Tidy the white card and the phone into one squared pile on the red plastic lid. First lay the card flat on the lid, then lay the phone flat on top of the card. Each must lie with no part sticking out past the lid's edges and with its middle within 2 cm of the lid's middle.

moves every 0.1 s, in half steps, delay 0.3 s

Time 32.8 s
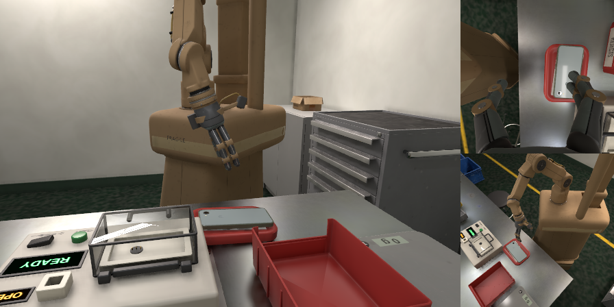C515 R498545408533594506528496404090t500447622i510552623m490552623e477451439

done
